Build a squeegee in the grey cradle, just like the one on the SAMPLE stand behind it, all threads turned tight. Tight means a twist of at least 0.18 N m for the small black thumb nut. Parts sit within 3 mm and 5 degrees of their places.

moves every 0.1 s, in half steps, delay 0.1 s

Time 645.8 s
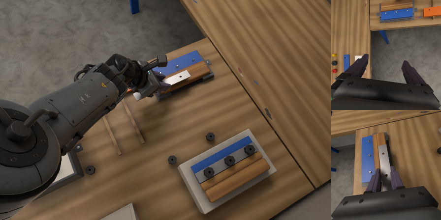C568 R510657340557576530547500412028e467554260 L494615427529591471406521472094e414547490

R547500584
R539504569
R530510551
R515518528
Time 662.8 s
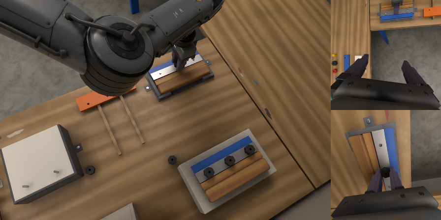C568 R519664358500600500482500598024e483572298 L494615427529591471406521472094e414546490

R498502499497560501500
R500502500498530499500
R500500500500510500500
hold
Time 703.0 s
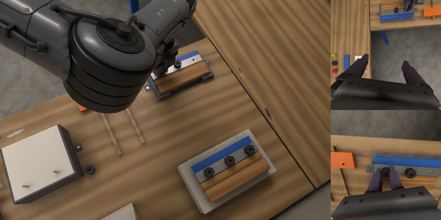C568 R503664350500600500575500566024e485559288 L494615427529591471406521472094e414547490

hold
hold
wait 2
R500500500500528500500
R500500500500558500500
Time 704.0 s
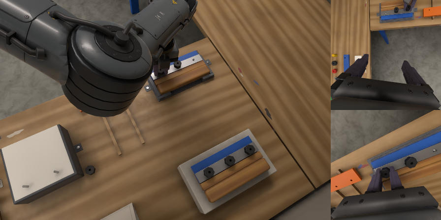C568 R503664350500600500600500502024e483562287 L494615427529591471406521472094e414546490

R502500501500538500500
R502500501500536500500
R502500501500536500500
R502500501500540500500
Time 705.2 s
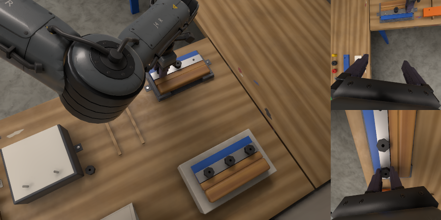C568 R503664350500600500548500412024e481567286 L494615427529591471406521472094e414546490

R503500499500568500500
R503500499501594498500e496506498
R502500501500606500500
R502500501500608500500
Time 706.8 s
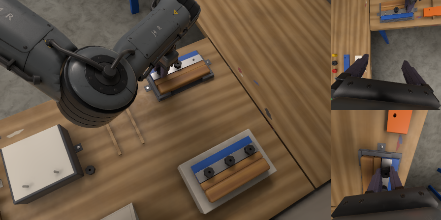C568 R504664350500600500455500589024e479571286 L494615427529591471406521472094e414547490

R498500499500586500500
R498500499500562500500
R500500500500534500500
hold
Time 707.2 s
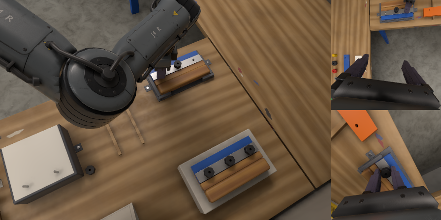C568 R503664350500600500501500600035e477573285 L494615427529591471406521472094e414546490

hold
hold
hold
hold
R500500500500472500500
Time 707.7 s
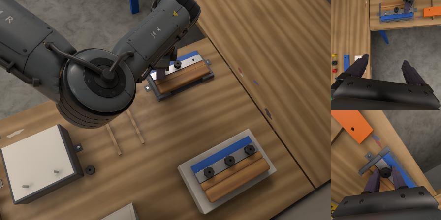C568 R504664350500600500500500600035e477573286 L494615427529591471406521472094e414546490

R500500500500442500500
R500500500500416500500
R500500500500400500500e509484500
R500500500500392500500
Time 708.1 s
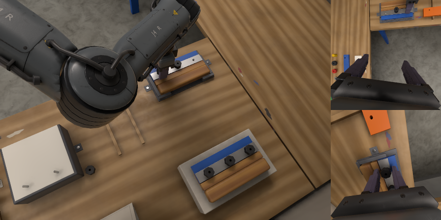C568 R504664350500600500446500584035e479571286 L494615427529591471406521472094e414547490

R500500500500390500500
R500500500500392500500
R500500500500392500500
R500500500500390500500e510482503
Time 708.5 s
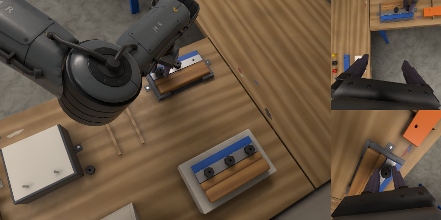C568 R503664350500600500400500507035e480568286 L494615427529591471406521472094e414546490

R500500500500390500500
R500500500500392500500
R500500500500392500500
R500500500501390498500
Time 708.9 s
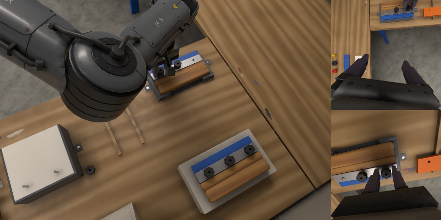C568 R504664350500600500421500438035e482565287 L494615427529591471406521472094e414546490

R500500500500390500500
R500500500498392499500
R502498501500392500500e509482504
R500500500500390500500
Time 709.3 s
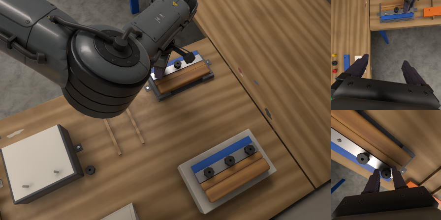C568 R503664350500600500493500400035e484562288 L494615427529591471406521472094e414546490

R501500498500390500500
R498500499500392500500
R500500500500392500500
R500500500500390500500e510482507
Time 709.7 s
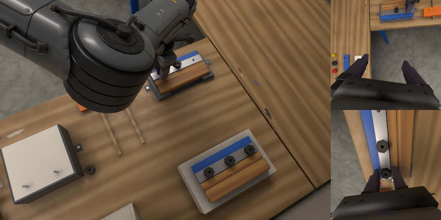C568 R504664350500600500569500427035e485559288 L494615427529591471406521472094e414546490

R499500502500390500500
R500498500500392500500
R500500500500392500500
R500500500500390500500
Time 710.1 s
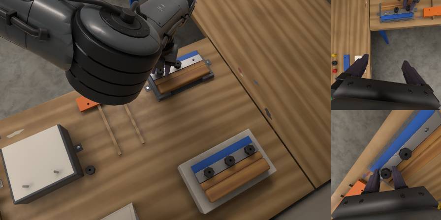C568 R504664350500600500600500502035e487556290 L494615427529591471406521472094e414547490

R500500500500394500465
R500500500500414500500
R500500500500438500500
R500500500500466500500
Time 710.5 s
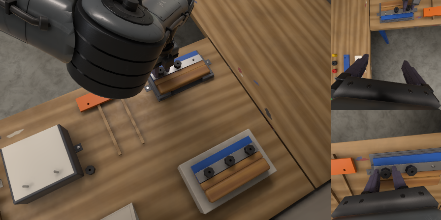C568 R504664350501600500578499563035e488553290 L494615427529591471406521472094e414547490

hold
hold
hold
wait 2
R500500500500526500500e502500505
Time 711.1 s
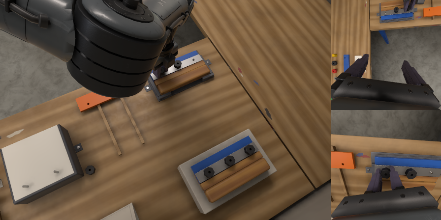C568 R503664350500600500577500564025e488553290 L494615427529591471406521472094e414547490

R500500500500556500500
R500500500500578500500
R500500500500592500500
R500500500500600500500
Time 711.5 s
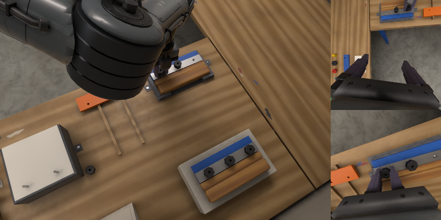C568 R503664350500600500600500508025e487555290 L494615427529591471406521472094e414547490

R500500500500602500500
R502500501500602500500
R502500501500602500500
R500500500500602500500e496508496
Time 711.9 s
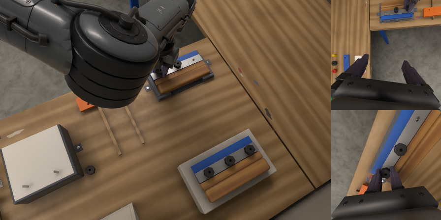C568 R503664350500600500582500443025e485559289 L494615427529591471406521472094e414546490

R500500500500600500500
R500500500500602500500
R502500501501602498500
R502500501501602498500
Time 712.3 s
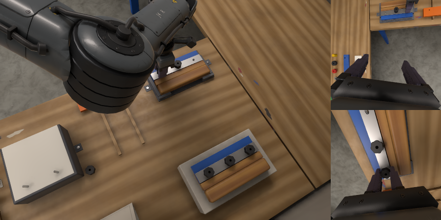C568 R503664350500600500519500402025e484561288 L494615427529591471406521472094e414547490

R500500500500602500500
R500500500500602500500
R500500500501600498500e496506496
R500500500501602498500
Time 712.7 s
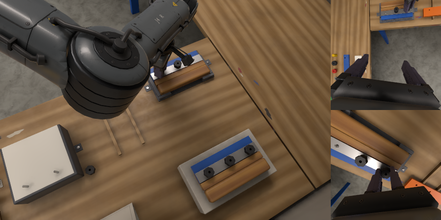C568 R503664350500600500445500417025e483564287 L494615427529591471406521472094e414546490

R500500500500602500500
R500500500502602501500
R500500500500602500500
R500500500500600500500
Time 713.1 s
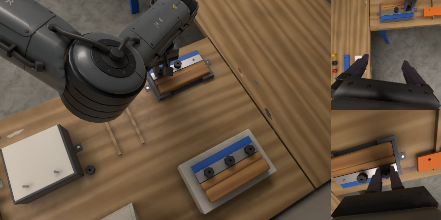C568 R503664350500600500402500480025e481567286 L494615427529591471406521472094e414546490

R500500500500600500500
R500500500500602500500
R500500500500602500500e496506498
R500500500500602500500
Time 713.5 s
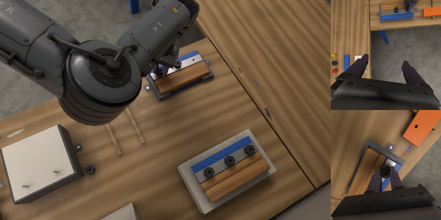C568 R503664350500600500416500554025e480569286 L494615427529591471406521472094e414547490

R500500500500602500500
R500500500501602498500
R500500500500598500510
R500500500500580500500
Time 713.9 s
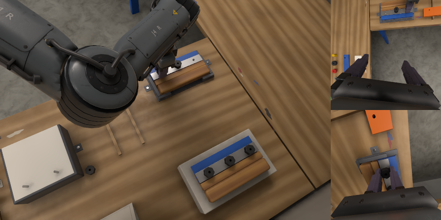C568 R503664350500600500484500599025e478572286 L494615427529591471406521472094e414547490

R500500500500556500500
R500500500500530500500
R500500500500510500500
hold
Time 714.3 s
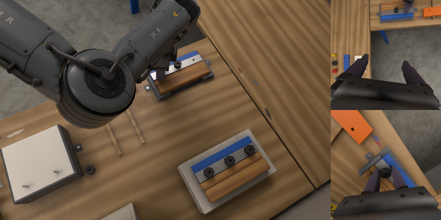C568 R503664350500600500504500600035e477573286 L494615427529591471406521472094e414547490

hold
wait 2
R500500500500474500500
R500500500500446500500
R500500500500422500500e508486502
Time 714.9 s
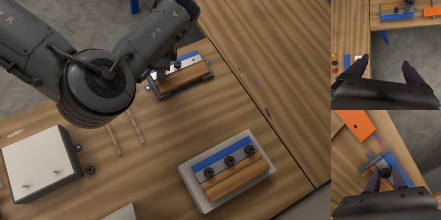C568 R503664350500600500476500597035e478573286 L494615427529591471406521472094e414547490

R500500500500406500500
R502500501500400500500
R499500502500400500500
R500500500500400500500
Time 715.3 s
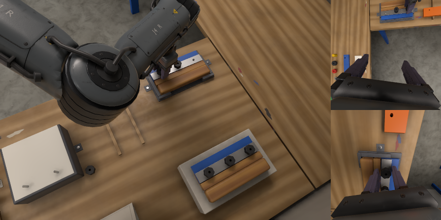C568 R503664350500600500421500562035e479570286 L494615427529591471406521472094e414546490

R500500500500398500500
R500500500500398500500e510484503
R500500500500398500500
R501500498500398500500
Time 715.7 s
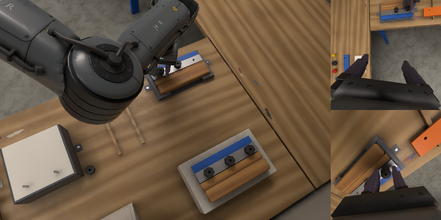C568 R503664350500600500402500479035e481567286 L494615427529591471406521472094e414547490

R501500498500398500500
R500500500500400500500
R499500502500400500500
R500500500500398500500e509482504
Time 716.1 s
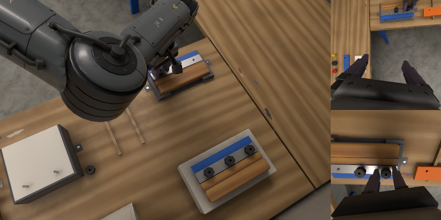C568 R503664350500600500437500423035e482565287 L494615427529591471406521472094e414547490

R500500500500398500500
R502498501500398500500
R500500500500398500500
R500500500500400500500
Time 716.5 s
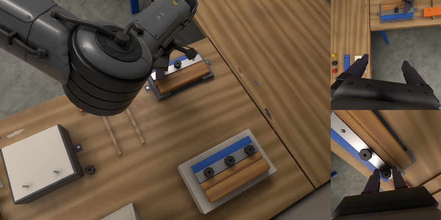C568 R504664350500600500510500400035e484561288 L494615427529591471406521472094e414546490

R500500500500400500500
R500500500500398500500
R500500500500398500500
R500500500500398500500e509482504
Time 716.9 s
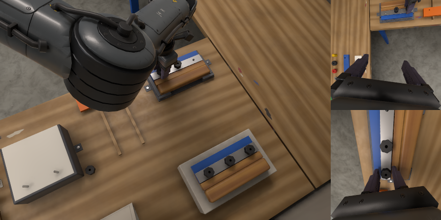C568 R504664350500600500576500435035e485559289 L494615427529591471406521472094e414546490

R500500500500398500500
R500498500500400500500
R500500500502400501500
R500500500500398500500
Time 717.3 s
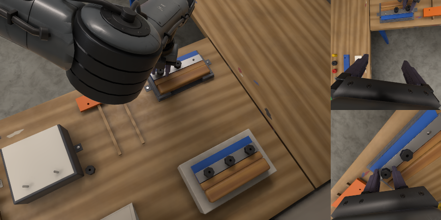C568 R504664350500600500600500507035e487556290 L494615427529591471406521472094e414547490

R500500500500402500465
R499500502500420500500
R500500500500442500500e505488507
R500500500500470500500
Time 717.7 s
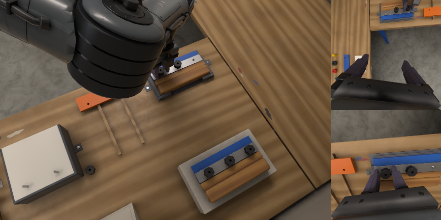C568 R503664350500600500578500563032e488553291 L494615427529591471406521472094e414546490

hold
hold
R500500500500500500500
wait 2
R500500500500526500500
R500500500500554500500
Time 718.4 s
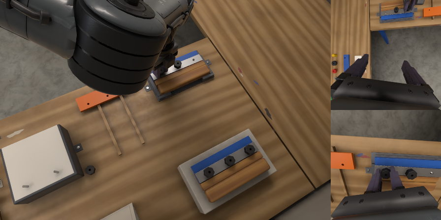C568 R503664350500600500580500560026e488553291 L494615427529591471406521472094e414546490

R500500500500578500500
R500500500500594500500
R500500500500600500500
R500500500500602500500
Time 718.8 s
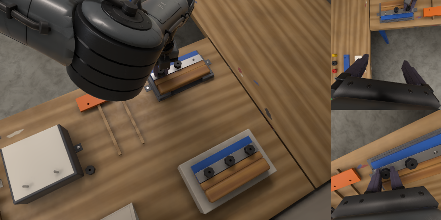C568 R503664350500600500600500507026e486556290 L494615427529591471406521472094e414546490

R500500500500602500500e496508496
R500500500500602500500
R500500500500602500500
R500500500500602500500
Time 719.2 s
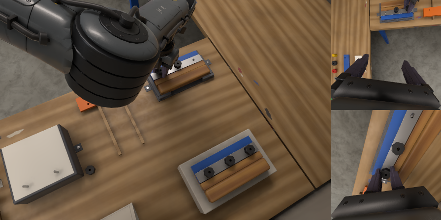C568 R504664350500600500576500435026e485559289 L494615427529591471406521472094e414546490

R500500500500602500500
R500500500500602500500
R500500500500602500500
R500500500500602500500e496508496
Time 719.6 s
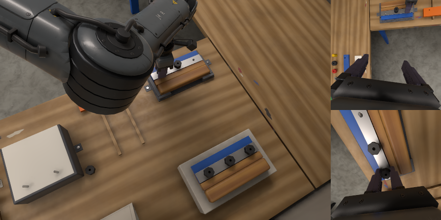C568 R504664350500600500508500400026e483562288 L494615427529591471406521472094e414546490

R500500500500600500500
R500500500501600498500
R500500500501602498500
R500500500500602500500
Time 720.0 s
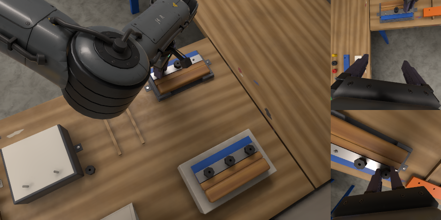C568 R503664350500600500429500429026e482565287 L494615427529591471406521472094e414547490

R500500500500602500500
R500500500500602500500
R502500501500602500500e495508497
R502500501500602500500
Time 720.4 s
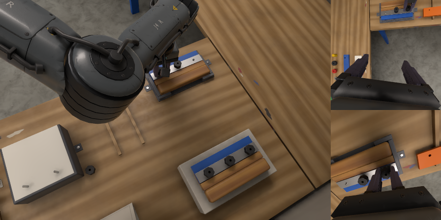C568 R503664350500600500401500490026e481568286 L494615427529591471406521472094e414546490

R502500501501602498500
R502500501501602498500
R502500501500602500500
R502500501500602500500e496508500
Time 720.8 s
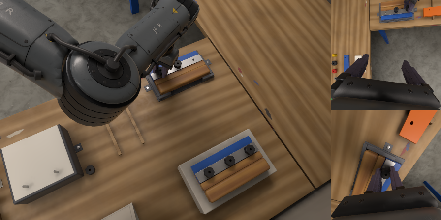C568 R503665350500600500422500563026e479571286 L494615427529591471406521472094e414546490

R502500501500602500500
R502500501500598500510
R502500501500580500509
R500500500500558500500
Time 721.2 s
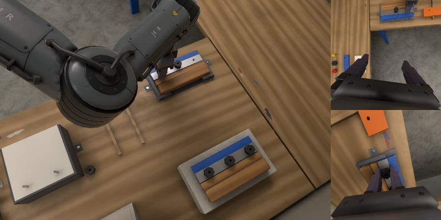C568 R503665350500600500491500600026e478573286 L494615427529591471406521472094e414546490

R500500500500532500500
hold
hold
hold
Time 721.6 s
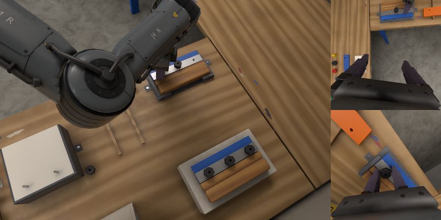C568 R503665350500600500505500600035e477573286 L494615427529591471406521472094e414546490

hold
R500500500500474500500
R500500500500446500500
R502500501500422500500
R502500501500406500500e509484500
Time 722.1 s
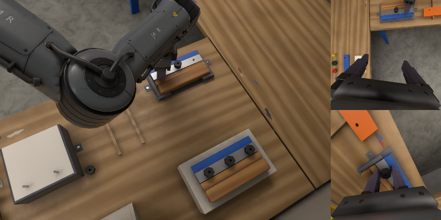C568 R504665350500600500469500595035e478572286 L494615427529591471406521472094e414546490

R500500500500400500500
R500500500500398500500
R500500500500398500500
R500500500500398500500
